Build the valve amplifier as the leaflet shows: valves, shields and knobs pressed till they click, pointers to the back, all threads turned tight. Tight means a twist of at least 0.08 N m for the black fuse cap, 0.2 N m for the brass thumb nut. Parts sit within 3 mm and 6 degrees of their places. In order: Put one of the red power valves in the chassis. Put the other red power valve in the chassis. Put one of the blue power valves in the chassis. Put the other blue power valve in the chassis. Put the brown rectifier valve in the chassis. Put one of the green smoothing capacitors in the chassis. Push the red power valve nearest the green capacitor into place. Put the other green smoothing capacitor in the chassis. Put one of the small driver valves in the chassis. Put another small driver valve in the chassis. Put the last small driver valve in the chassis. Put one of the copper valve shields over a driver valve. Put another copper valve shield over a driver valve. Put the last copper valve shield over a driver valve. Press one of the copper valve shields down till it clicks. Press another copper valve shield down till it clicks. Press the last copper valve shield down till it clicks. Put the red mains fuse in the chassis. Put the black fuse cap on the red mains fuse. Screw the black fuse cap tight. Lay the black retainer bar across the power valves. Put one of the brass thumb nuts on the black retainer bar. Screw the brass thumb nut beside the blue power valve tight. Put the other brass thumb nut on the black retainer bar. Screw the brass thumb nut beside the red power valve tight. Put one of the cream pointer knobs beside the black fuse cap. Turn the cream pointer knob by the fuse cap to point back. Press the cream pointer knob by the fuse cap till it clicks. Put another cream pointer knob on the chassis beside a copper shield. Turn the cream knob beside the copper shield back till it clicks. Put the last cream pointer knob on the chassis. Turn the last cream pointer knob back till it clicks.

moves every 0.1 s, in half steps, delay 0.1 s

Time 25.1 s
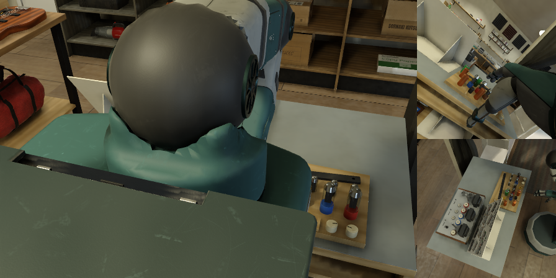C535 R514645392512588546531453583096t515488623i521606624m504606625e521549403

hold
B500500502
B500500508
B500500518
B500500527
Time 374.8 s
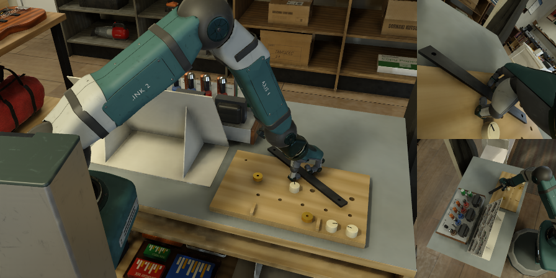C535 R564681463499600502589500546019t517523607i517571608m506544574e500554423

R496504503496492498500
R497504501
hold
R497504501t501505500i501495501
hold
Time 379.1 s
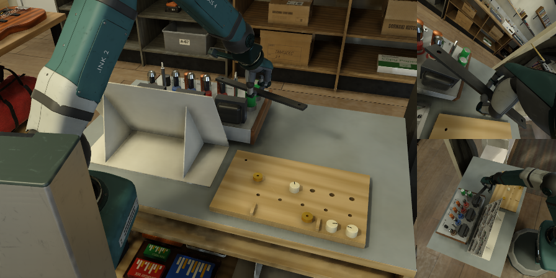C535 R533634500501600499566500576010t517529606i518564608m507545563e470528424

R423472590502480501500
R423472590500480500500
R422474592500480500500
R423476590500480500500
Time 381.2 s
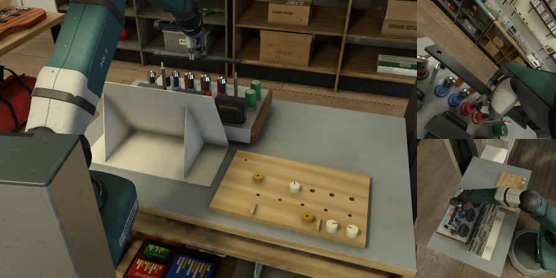C535 R491631550501600500534500594010t517529606i518564608m507545563e457540447

R504526500501504503500
R504522500501504503500
R503514499
R500506500
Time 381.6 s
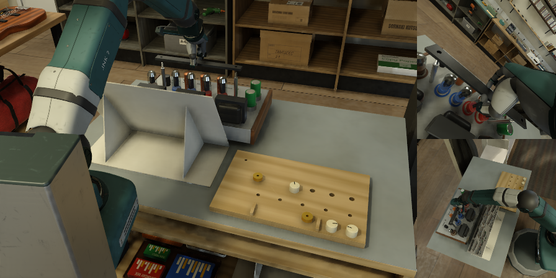C535 R492636550499600500536500593010t517529606i518564608m507545563e458542449

R500502500
hold
hold
hold
R500504500
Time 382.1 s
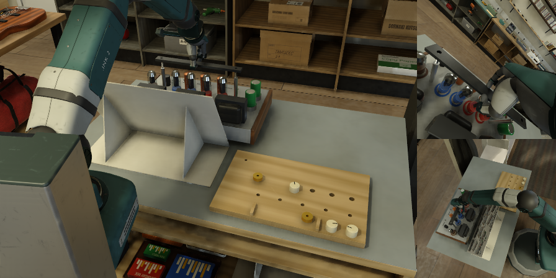C535 R492637550499600500536500593010t517529606i518564608m507545563e458543449

R501510498
R501514498
R502512501
R500508500
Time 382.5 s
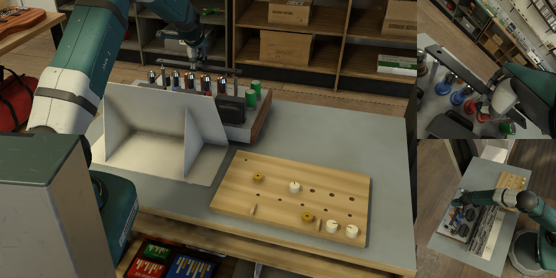C535 R492639550499600500537500593010t517529606i518564608m507545563e458543449

R500504500
hold
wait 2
R500506500
R500514500
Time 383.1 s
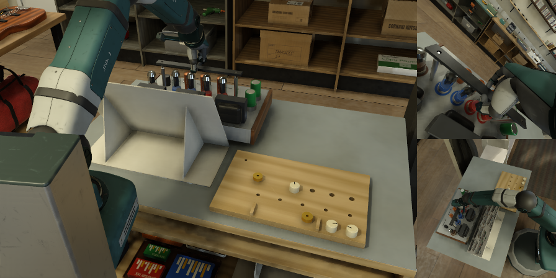C535 R492640550499600500537500593010t517529606i518564608m507545563e459544450

R500518500
R500516500
R501510498
hold
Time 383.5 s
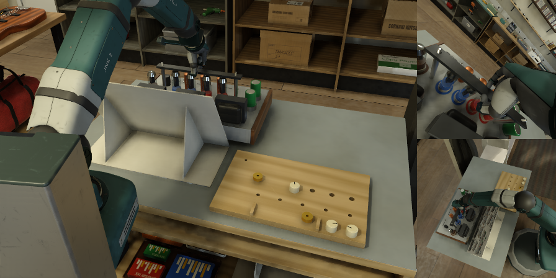C535 R492643550499600500537500593010t517529606i518564608m507545563e459546451

hold
Rt500504498i501494497
Rt500501499i500498499
Rt500499500i500501500
Rt500496500i500503500
Rt499494502i499505500
Rt499493500i499507500m500499505
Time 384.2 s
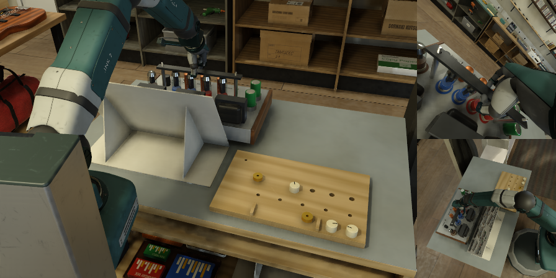C535 R492644550499600500537500593013t517528606i518566608m507545563e459546451

Rt499497500i499505500m500498507
Rt500499499i500502500m500499509
hold
Rm500501504
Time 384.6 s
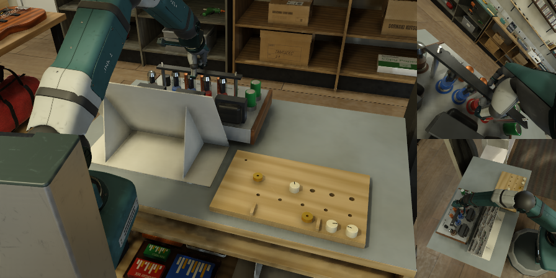C535 R492644550499600500537500593020t517522607i517572608m507543570e459546451

hold
hold
R500486500m500500501
R500470500
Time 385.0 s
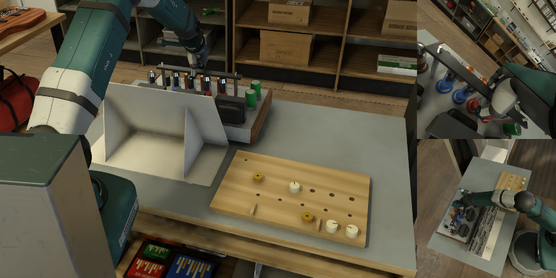C535 R492644550499600500537500593021t517522606i517572608m507544574e459546451

R500464500
R500468500
R500480500
R500492500
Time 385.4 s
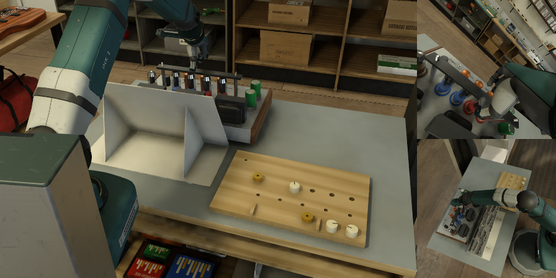C535 R492637550499600500537500593021t517522606i517572608m507544574e458543449

hold
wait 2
Rt500498504i500503506m499500504
Rt501490514i501514515m499505523
Rt501478517i501526516m498528544
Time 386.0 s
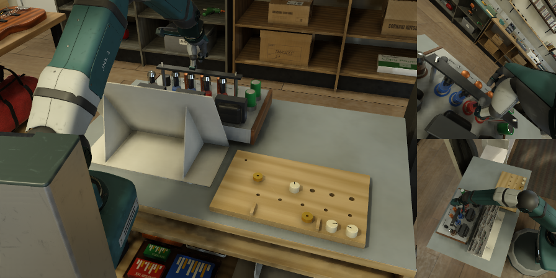C535 R492636550499600500537500593023t517521609i517574612m506543577e458542449

Rt500471511i504528508m498552543
Rt499477503i506515502m501555525
Rt498488500i506506500m503533506
Rt498495499i503502500m502516500
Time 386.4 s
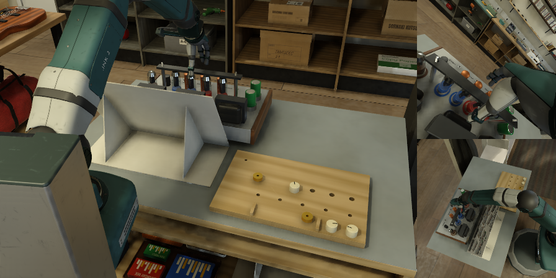C535 R492636550499600500537500593095t517491624i522604625m505597626e458542449

hold
hold
R502484496t500509502i500493501m500494500
R505468489500502500500t500515502i500486501m500488500
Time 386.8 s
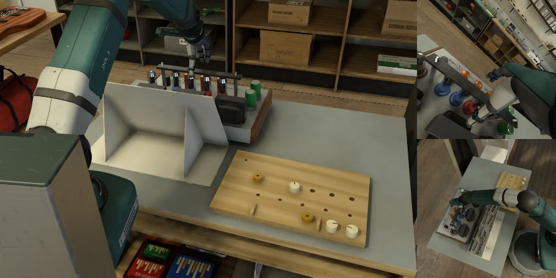C535 R492636550499600500537500593096t515488623i524605624m506606626e458542449

R521456465500506500500t500513501i500487501m500489500
R537452440500510500500t500509500i500489500m500489500
R554462426500512500500t500507499i500489500m500488500
R566476420500514500500t500509500i500490500m500488500
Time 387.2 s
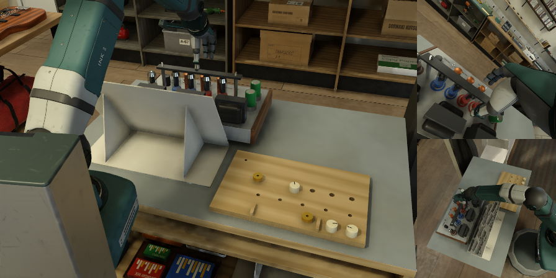C535 R498627541499600501541500591070t515504625i523588626m506591626e458536442

R574488422498516499500t500510500i500489500m500488500
R578494422498518499500t500510500i500490500m500488500
R576500418498518499500t500509500i500495500m500495500
R571504414500518500500t500498500m500498500
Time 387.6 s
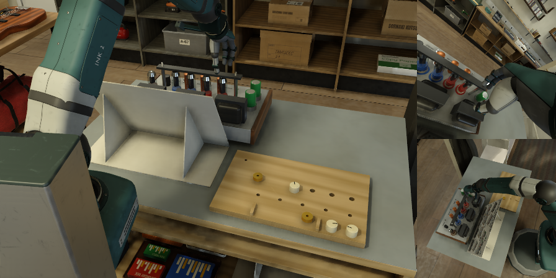C535 R513625525500600501552500585044t515516625i523575626m506575626e461530433

R563506408500518500500t500502499i500496499m500497499
R553508401498518499500t500504500i500498500m500497500
R539512397498516499500t500505499i500497499m500498499
R526516393498516499500t500503500i500501500m501500500
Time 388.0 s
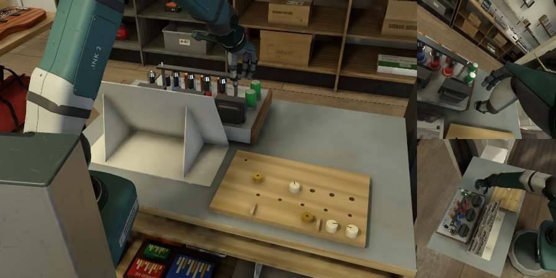C535 R524626505500600501563499578038t515520624i523572625m506573625e463525424

R516520390498516499500
R511524391498516499500
R510532394497516501500
R512540399497516501500
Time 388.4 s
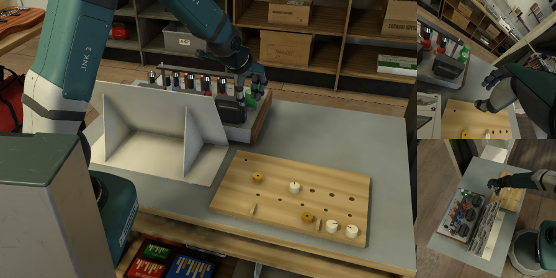C535 R527631482500600501572499570036t516521624i523572625m507573625e462520414

R515552406498518499500
R519566416500516500500
R519582436498512499500
R516588457498508499500
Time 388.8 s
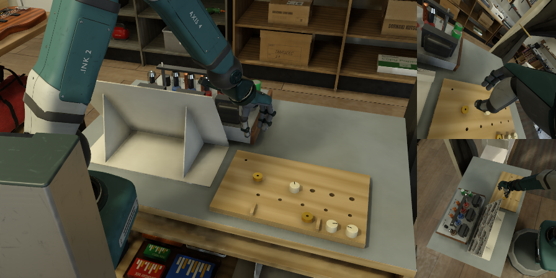C535 R529641466500600500579500561036t516521624i523573625m507573625e465520411

R511574476500506500500
R504552491
R502526496
R501510498
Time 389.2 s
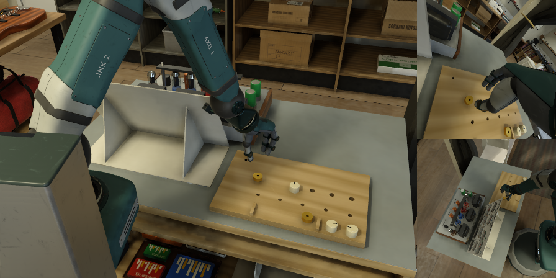C535 R531657460500600500582500558036t516521624i523573625m507573625e475527416

hold
hold
R500500500
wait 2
R500516500
R500534500
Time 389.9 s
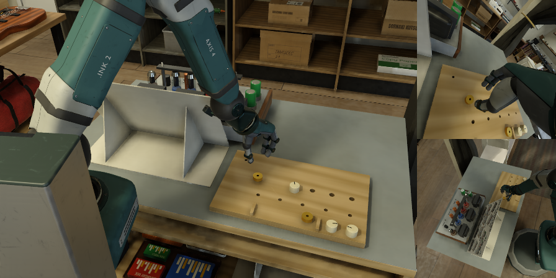C535 R531658460500600500582500558036t516521624i523573625m507573625e476528416

R502558501
R500574500
R500568500
R500548500
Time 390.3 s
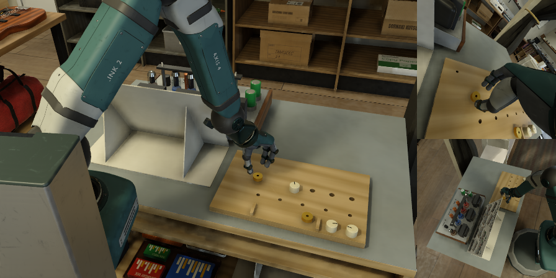C535 R531667460500600500582500558036t516521624i523573625m507573625e483535421

R498524499
R498510499
hold
hold
